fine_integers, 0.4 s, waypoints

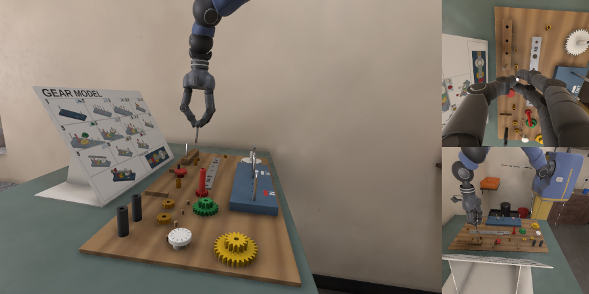R 655 -802 171, 2 -1 -100, -100 9 -2, 0, tips 0 -8 176, 15 12 178, -15 6 176. Base. Camera 543 -32 272, 3 -97 -24, -100 -4 6
65505,-80177,17116,-21122,23149,-284,0,0,-834,17620,1517,1240,17828,-1517,643,17629,0,0,0

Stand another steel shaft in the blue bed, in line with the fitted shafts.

54917,-68458,16249,-21149,23177,-133,0,0,-257,17383,1517,500,17541,-1517,531,17590,7,20,2
